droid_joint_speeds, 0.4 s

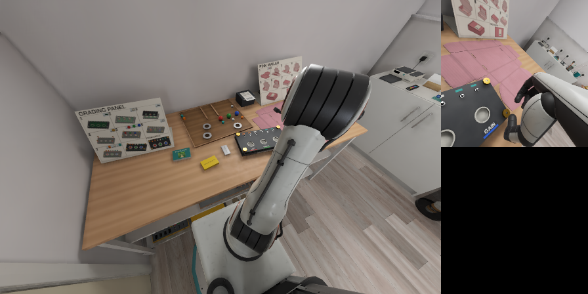R joints 54 15 117 -47 20 51, 391 -496 85, 0 0 -100, 29 -96 0, 20, tips 24 38 154, 24 96 157, 9 62 105, -14 57 93, -30 56 85. Torso joints 471. Base. Camera 10 124 732, 58 -25 -78, -40 -92 0

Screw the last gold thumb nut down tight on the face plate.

[-0.01, 0.02, -0.01, -0.03, 0.02, 0.06, 0.86, 0.000, 0.000, 0.000, 0.000, 0.000, 0.000, 0.000, 0.000, 0.000, 0.000, 0.000, 0.000, 0.000, 0.000, 0.000, 0.000, 0.000, 0.000, 0.000]
